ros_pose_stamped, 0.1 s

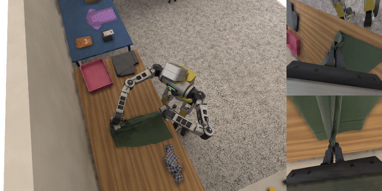R 672 -174 881, 36 -15 -92, 39 92 0, 7. L 318 60 986, -20 -52 -83, 25 79 -56, 5. Base. Camera 881 480 2393, -35 -39 -85, -68 74 -5
right_pose: {position: {x: 0.6717, y: -0.1744, z: 0.8812}, orientation: {x: 0.194, y: 0.961, z: -0.040, w: 0.195}}
right_gripper: {position: 0.0073}
left_pose: {position: {x: 0.3178, y: 0.0602, z: 0.9856}, orientation: {x: -0.152, y: -0.944, z: 0.287, w: 0.062}}
left_gripper: {position: 0.0051}
base: {forward: 0.0000, left: 0.0000, turn_left: 0.000}

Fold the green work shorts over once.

right_pose: {position: {x: 0.6752, y: -0.1653, z: 0.8739}, orientation: {x: 0.194, y: 0.958, z: -0.041, w: 0.207}}
right_gripper: {position: 0.0000}
left_pose: {position: {x: 0.3247, y: 0.0786, z: 0.9696}, orientation: {x: -0.150, y: -0.941, z: 0.295, w: 0.066}}
left_gripper: {position: 0.0041}
base: {forward: 0.0001, left: 0.0000, turn_left: 0.000}
